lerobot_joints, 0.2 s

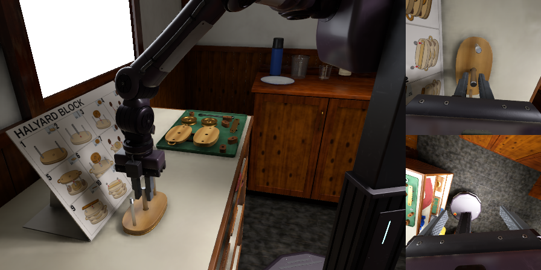R joints 137 34 -123 107 -76 35 156, 457 -165 1242, 0 0 -100, 0 -100 0, 110. L joints 78 134 -131 83 -42 14 17, -68 651 922, 0 -1 -100, -41 -91 0, 21. Torso joints 878. Base. Camera -689 613 1371, 89 -16 -42, -18 -98 0
{"right_j1.pos": 137.0, "right_j2.pos": 34.3, "right_j3.pos": -122.9, "right_j4.pos": 107.4, "right_j5.pos": -75.7, "right_j6.pos": 34.8, "right_j7.pos": 156.4, "right_grip.pos": 100, "left_j1.pos": 78.1, "left_j2.pos": 134.5, "left_j3.pos": -130.8, "left_j4.pos": 82.6, "left_j5.pos": -41.7, "left_j6.pos": 14.2, "left_j7.pos": 17.2, "left_grip.pos": 19, "t1.pos": 878.0, "forward.pos": 0.0, "left.pos": 0.0, "turn_left.pos": 0.0}

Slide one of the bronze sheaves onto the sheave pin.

{"right_j1.pos": 137.0, "right_j2.pos": 34.3, "right_j3.pos": -122.9, "right_j4.pos": 107.4, "right_j5.pos": -75.7, "right_j6.pos": 34.8, "right_j7.pos": 156.4, "right_grip.pos": 100, "left_j1.pos": 77.5, "left_j2.pos": 134.7, "left_j3.pos": -130.1, "left_j4.pos": 83.1, "left_j5.pos": -42.0, "left_j6.pos": 14.2, "left_j7.pos": 17.4, "left_grip.pos": 23, "t1.pos": 878.1, "forward.pos": 0.0, "left.pos": 0.0, "turn_left.pos": 0.0}
